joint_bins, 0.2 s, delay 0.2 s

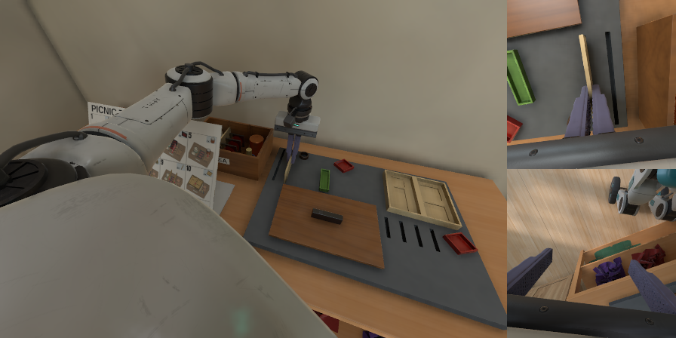R joints 13 99 24 131 -56 111 -132, 251 -351 302, 0 0 -100, 0 100 0, 128. L joints 85 43 -95 58 91 -81 44, 582 385 58, 1 0 -100, -50 87 0, 5. Torso joints 358. Base. Head 49 44. Camera 124 62 531, 47 54 -69, 75 -66 0

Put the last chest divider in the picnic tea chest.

128 128 128 128 128 128 128 255 138 130 133 131 128 114 129 0 128 128 128 128 128 128
